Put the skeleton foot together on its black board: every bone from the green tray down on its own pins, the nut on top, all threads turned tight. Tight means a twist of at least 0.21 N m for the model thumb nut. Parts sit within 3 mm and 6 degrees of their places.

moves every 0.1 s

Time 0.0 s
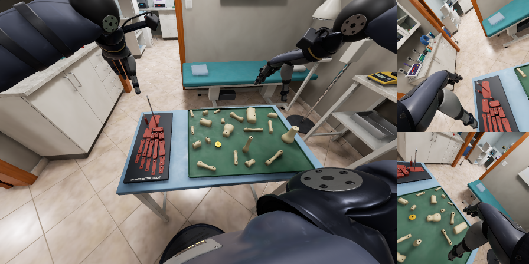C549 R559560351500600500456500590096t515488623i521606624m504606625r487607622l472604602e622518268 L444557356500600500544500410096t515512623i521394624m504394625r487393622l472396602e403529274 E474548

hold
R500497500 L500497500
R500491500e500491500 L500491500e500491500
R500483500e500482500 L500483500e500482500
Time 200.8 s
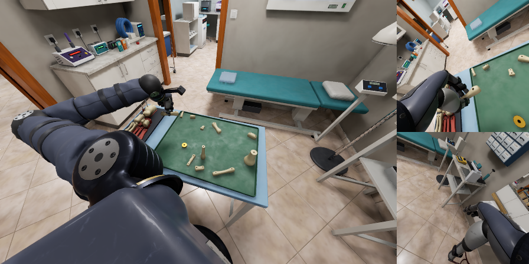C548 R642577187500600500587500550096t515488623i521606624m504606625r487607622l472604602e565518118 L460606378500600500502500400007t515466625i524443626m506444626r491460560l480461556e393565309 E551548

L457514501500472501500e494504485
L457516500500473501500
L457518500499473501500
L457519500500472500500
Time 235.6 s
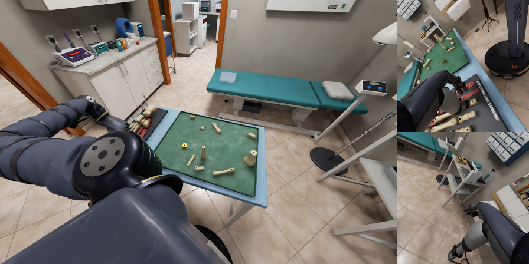C548 R642578187500600500587500550096t515488623i521606624m504606625r487607622l472604602e565518118 L404633354498600499403498525018t515470625i524437626m507437626r491460564l479461559e387564290 E551548

L526498492500503500500l500500501
L534500490500503500500
L543500487500503499500
L551500485500504499500
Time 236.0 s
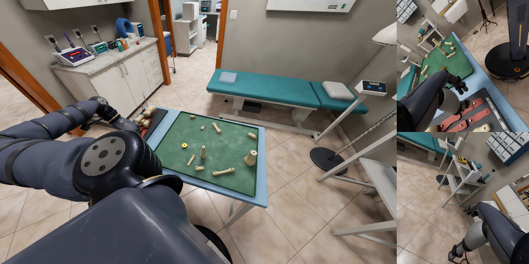C548 R642578187500600500587500550096t515488623i521606624m504606625r487607622l472604602e565518118 L420632349498600500405498530018t515470625i524437626m507437626r491460565l479461560e386564287 E551548

L556500483500505499500
L558500482500505499500
L559500482500505499500
L559500483500506499500e503502517
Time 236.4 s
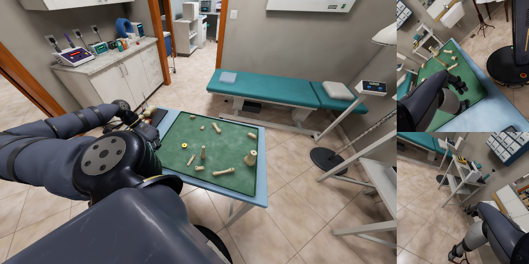C548 R642578187500600500587500550096t515488623i521606624m504606625r487607622l472604602e565518119 L445632342498600500407498537018t515470625i524437626m507437626r491460565l479461560e386563289 E551548

L559501483500506499500e505504523
L558500483500505499500e506501527
L558500482500505499500e510500534
L557500482500505499500e514501539
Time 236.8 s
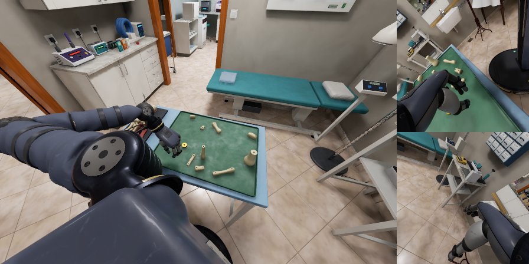C548 R642577187500600500587500550096t515488623i521606624m504606625r487607622l472604602e565518118 L470632334498600500411499545018t515470625i524437626m507437626r491460565l479461560e389562301 E551548

L555500484500505498500
L546503487500504498500
L529510492
L514512496
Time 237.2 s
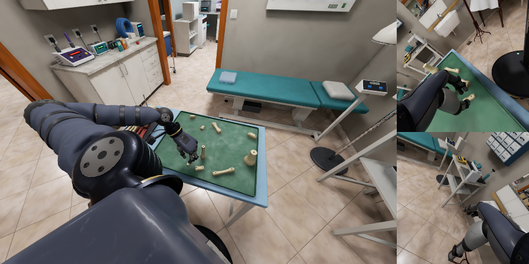C548 R642577187500600500587500550096t515488623i521606624m504606625r487607622l472604602e565518118 L487635329500600500413500549018t515470625i524437626m507437626r491460565l479461560e396561318 E551548

L504507499e506495509
Le502496503
R500500499 L500501501500501500500
hold
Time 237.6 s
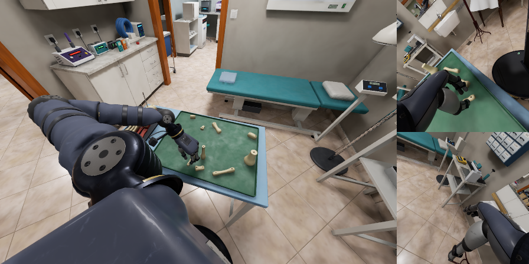C548 R642577187500600500587500550096t515488623i521606624m504606625r487607622l472604602e565518118 L487636329500600500413500550018t515470625i524437626m507437626r491460565l479461560e398560320 E551548

R500500500
L500502500t500503500i500498500m500497500
L499508500501500500500
L499512500e504496506
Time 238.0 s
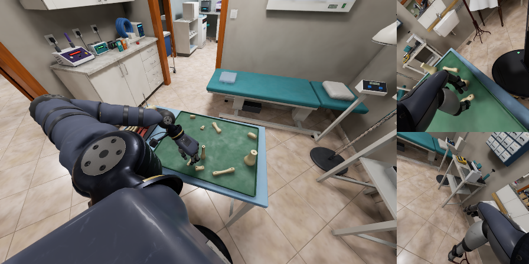C548 R642577187500600500587500550096t515488623i521606624m504606625r487607622l472604602e565518118 L487638329500600500413500550022t514472625i524435626m507435626r491460565l479461560e399560321 E551548

L500512500e505494508
L500511500e505494508
L500511500e506496508
L500508500e503495506
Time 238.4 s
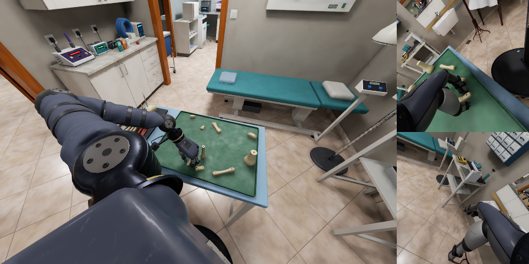C548 R642577187500600500587500550096t515488623i521606624m504606625r487607622l472604602e565518118 L487643329500600500413499550023t514473625i524435626m507434626r491460565l479461560e401557325 E551548

hold
hold
hold
hold
Lt501493500i500507500m500506500
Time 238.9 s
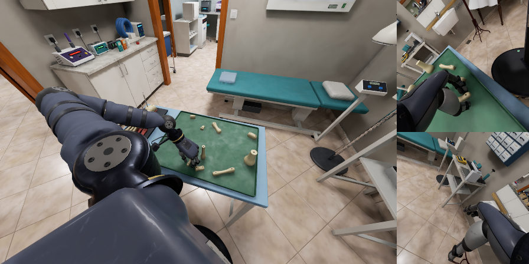C548 R642577187500600500587500550096t515488623i521606624m504606625r487607622l472604602e565518118 L487643329500600501413500550023t514473625i524435626m507434626r491460565l479461560e402557325 E551548

hold
Li500508500m500506500
Lt500494499i500508499m500506499
Lt500499500i500503499m500506500
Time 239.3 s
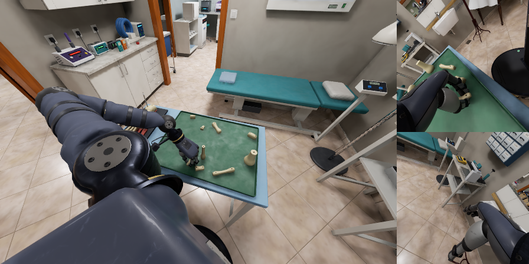C548 R642577187500600500587500550096t515488623i521606624m504606625r487607622l472604602e565518118 L487643329500600501413500550010t515467625i525443626m507442626r491460565l479461560e402557325 E551548

Lm500503500
Lt501493498i499504499m499501499l500500499
R500500501 Lt501489497i499506499m499502498r500500497l500500497
Ll501500497
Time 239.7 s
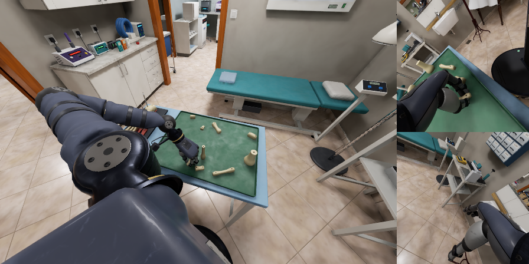C548 R642577187500600500587500550096t515488623i521606624m504606625r487607622l472604602e565518118 L487643329500600501413500550009t515467625i525443626m506442626r491460565l479461559e402557325 E551548

Li498507498m500504498
Lr500500497l501499497
hold
hold
Li499504499m500503499r499500498l501500501
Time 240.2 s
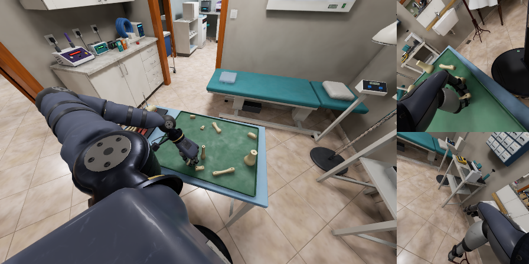C548 R642577187500600500587500550096t515488623i521606624m504606625r487607622l472604602e565518119 L487643329500600500413500550008t515467625i524444626m506443625r491460561l479460555e402557326 E551548

Lt501492498
hold
hold
hold
Li499503499
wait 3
L500495500
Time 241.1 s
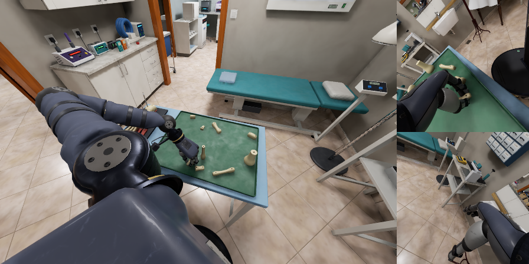C548 R642577187500600500587500550096t515488623i521606624m504606625r487607622l472604602e565518118 L487643329500600501413500550009t515467625i524443627m507443625r490460560l479460555e402557326 E551548

L500489500
L498486500
L495486501500499500500
L488490503
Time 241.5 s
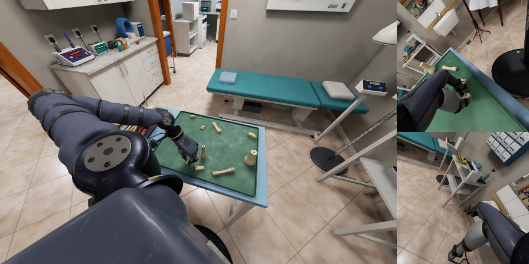C548 R642577187500600500587500550096t515488623i521606624m504606625r487607622l472604602e565518118 L486638329500600501413500549008t515466625i524443627m507443625r490460560l479460555e399556322 E551548

L480494505500498500500
L471496507500497500500e484502471
L463497509500496500500e482504464
L453497511500495500500
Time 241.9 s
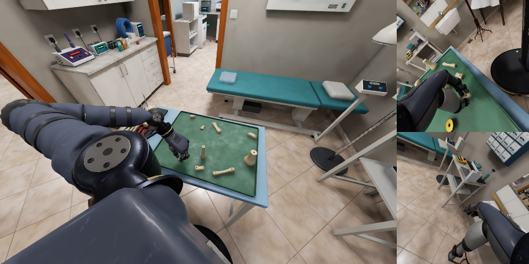C548 R642577187500600500587500550096t515488623i521606624m504606625r487607622l472604602e565518118 L477636331500600501411500546008t515466625i524443627m507443625r490460560l479460555e392557309 E551548

L444496513500495500500
L439495515500494500500
L438495516500494501500e491500464
L437496516499494501500
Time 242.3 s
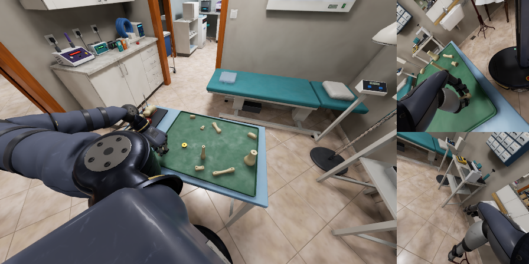C548 R642577187500600500587500550096t515488623i521606624m504606625r487607622l472604602e565518119 L453634337501600501408500539008t515466625i524443627m507443625r490460560l479460555e386557291 E551548

L438496516499494501500
L438495516500493501500
L438495516500494500500
L439496515500494500500
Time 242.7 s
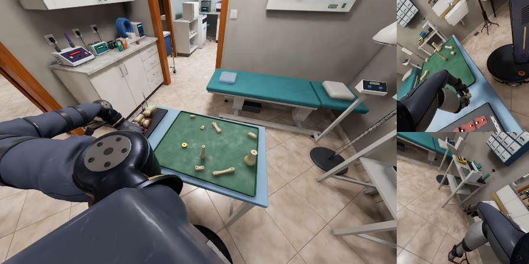C548 R642577187500600500587500550096t515488623i521606624m504606625r487607622l472604602e565518118 L422631345501600500404501529008t515466625i524443627m507443625r490460560l479460555e385556284 E551548

L445498514500495501500
L463507510500496501500
L481516506
L493513503
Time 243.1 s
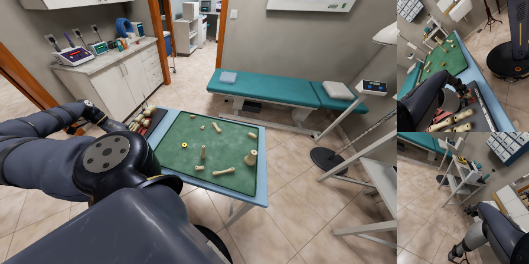C548 R642577187500600500587500550096t515488623i521606624m504606625r487607622l472604602e565518118 L406634348501600500403501523008t515466625i524443627m507443625r490460560l479460555e385559285 E551548

hold
hold
R500500499
hold
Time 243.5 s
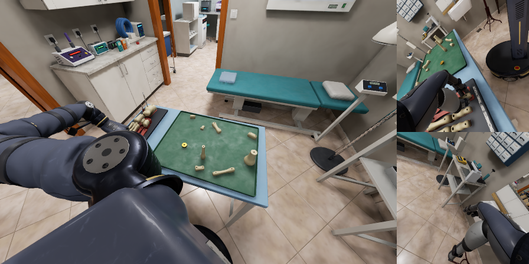C548 R642577187500600500587500550096t515488623i521606624m504606625r487607622l472604602e565518119 L405635349500600500403500523008t515466625i524443627m507443625r490460560l479460555e385559286 E551548

L501503500499501501500
L501505500497502501500
L500505500
L500504501
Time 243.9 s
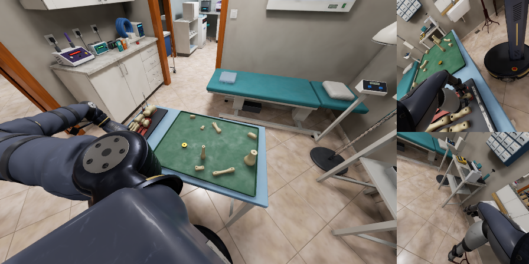C548 R642577187500600500587500550096t515488623i521606624m504606625r487607622l472604602e565518118 L405637349499600498403500525008t515466625i524443627m507443625r490460560l479460555e386559288 E551548

L500503500
L500503500
hold
hold
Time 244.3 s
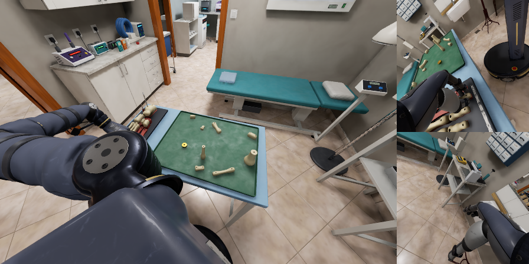C548 R642577187500600500587500550096t515488623i521606624m504606625r487607622l472604602e565518118 L405638349499600498403500525008t515466625i524443627m507443625r490460560l479460555e386560288 E551548

hold
L500502500500500499500t500496499i500502499m500501499l500501500
L500504499t500501500i500501500m500501500r500500499l500500501
Lt500502500i500498500m500498500r501500500l500499500
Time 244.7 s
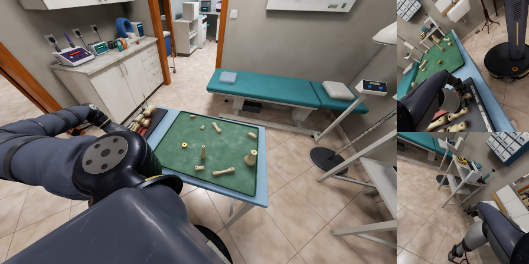C548 R642577187500600500587500550096t515488623i521606624m504606625r487607622l472604602e565518118 L405639349500600498403501525009t515467625i524443627m507443625r490460559l479461555e386561288 E551548

Lt500503500i499497500m500497500r500500501l500499500
Lt500503500i500495500m500495500r500500501
L500499500t500504500i500492500m500495500r499500502l500501501
L500494500t500501500i500495499r500500503l501501502
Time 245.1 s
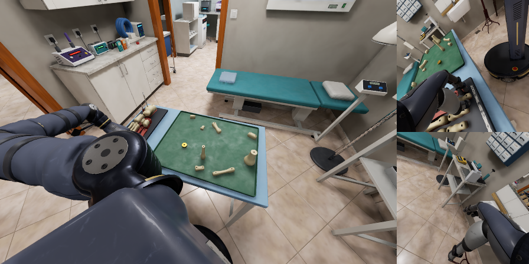C548 R642577187500600500587500550096t515488623i521606624m504606625r487607622l472604602e565518118 L405639349500600498403501525018t514471625i524438627m507438625r490460560l478460556e386561288 E551548

L500489500i500498499r500499503l501501503
L501487500i500501499r500499503l500500502
L503487499500501501500t501499499r500500502l500500502
L508489496500502501500r500500502
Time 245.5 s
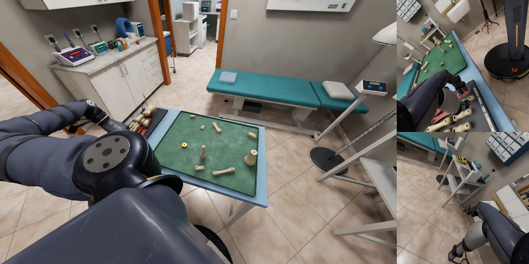C548 R642577187500600500587500550096t515488623i521606624m504606625r487607622l472604602e565518118 L406633348499600498403500526019t515470624i524436626m507437625r490460564l479461559e386558287 E551548

L515493492500504500500i500501500r500500502
L521496489500505500500
L527498486500507500500
L537500482500509500500
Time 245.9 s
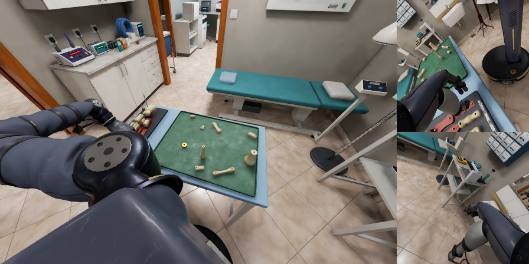C548 R642577187500600500587500550096t515488623i521606624m504606625r487607622l472604602e565518118 L414632344499600498405500533018t515470624i524437626m507437625r490460566l479461559e385556284 E551548

L545500478500511500500
L550499475500513499500
L553499473500514499500
L555500473500514499500
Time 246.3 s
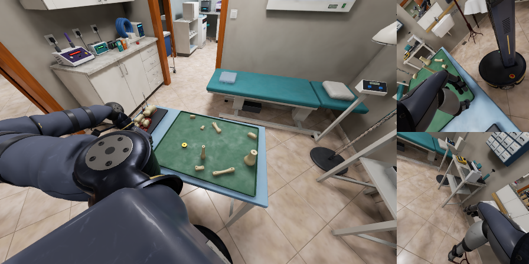C548 R642577187500600500587500550096t515488623i521606624m504606625r487607622l472604602e565518118 L438632332499600499415499552018t515470624i524437626m507437625r490460566l479461559e385554285 E551548

L555500475500514499500e504502521
L556499478500514499500e506503530
L557499480500515499500e510506540
L558500483500515500500
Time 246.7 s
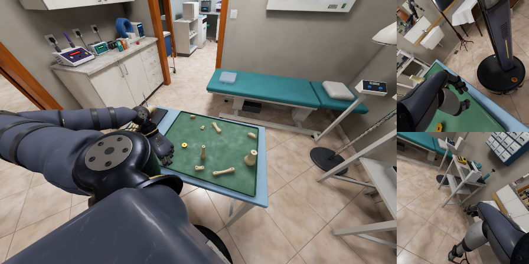C548 R642577187500600500587500550096t515488623i521606624m504606625r487607622l472604602e565518119 L463632323499600499428499569018t515470624i524437626m507436625r490460566l479461559e388555298 E551548

L559500485500515499500
L559499488500515499500
L559499491500515499500
L560499494500515499500
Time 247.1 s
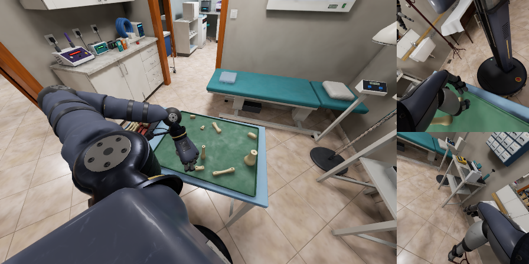C548 R642577187500600500587500550096t515488623i521606624m504606625r487607622l472604602e565518118 L488632318499600500446499584018t515470624i524437626m507436625r490460566l479461559e403556327 E551548

L561499497500515499500
L562499499500516499500
L561500499500516499500e578494545
R500500499 L558500499500515499500e576493532
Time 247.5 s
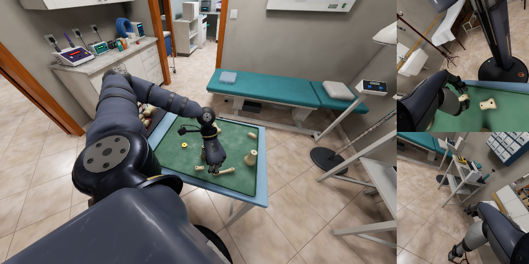C548 R642577187500600500587500550096t515488623i521606624m504606625r487607622l472604602e565518118 L511631318499600500464500593018t515470624i524437626m507436625r490460566l479461559e434554351 E551548

L553500499500513499500e567495521
R500500500 L536506499500509499500
L519512500500505499500
L507510500
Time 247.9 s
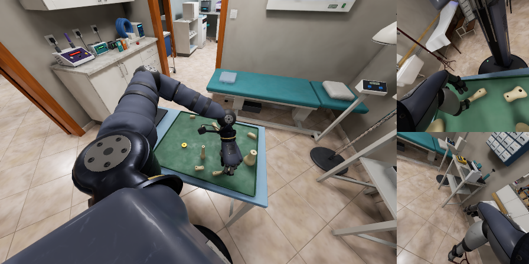C548 R642578187500600500587500550096t515488623i521606624m504606625r487607622l472604602e565518118 L528635318499600500478500598018t515470624i524437626m507436625r490460566l479461559e455554357 E551548

hold
hold
R500500499 L500500500
L500501500t500502500i500498500m500498500
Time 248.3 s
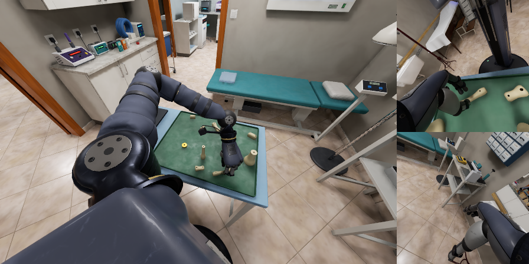C548 R642577187500600500587500550096t515488623i521606624m504606625r487607622l472604602e565518118 L528635317500600500478500598018t515470624i524437626m507436625r490460566l479461559e456555357 E551548

L500508500
L499516501501500500500
L499518501
R500500501 L499514500
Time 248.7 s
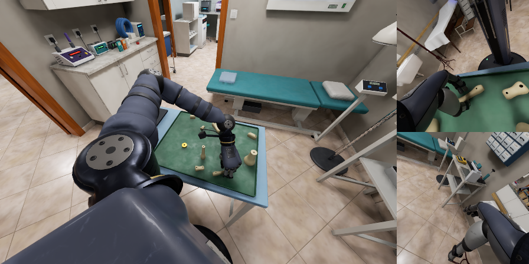C548 R642577187500600500587500550096t515488623i521606624m504606625r487607622l472604602e565518118 L528641318500600501478499598022t515472624i524435626m507435625r490460566l479461559e458557357 E551548

L499508499
L500503500
hold
hold
Lt500496500i500505500m500504500
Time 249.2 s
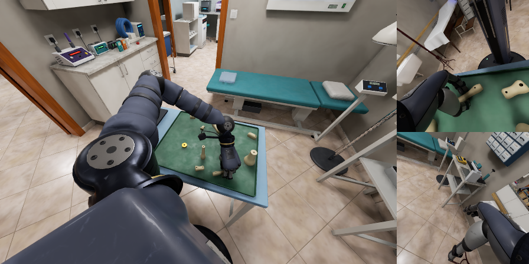C548 R642577187500600500587500550096t515488623i521606624m504606625r487607622l472604602e565518118 L528643318500600501478499598022t515472624i524435626m507435625r490460566l479461559e458558357 E551548

Li500506500m500505500
Li500506500m500505500
Lt500497501i500506500m500505500
Lt500497501i500506500m500505500
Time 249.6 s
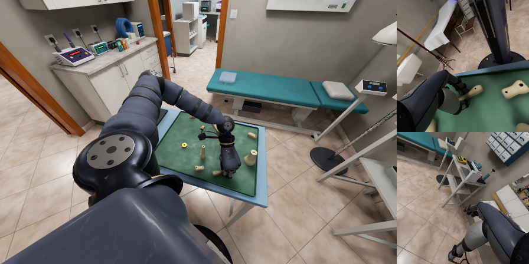C548 R642578187500600500587500550096t515488623i521606624m504606625r487607622l472604602e565518118 L528643318500600501478499598012t515468624i524442626m507440625r490460566l479461559e458558357 E551548

Lt500496500i500506500m500505500
Lt500499500i500501500m500506500
Lt500495498i499503498m499501499
Lt501490497i499505498m499502498r500500498l500500498
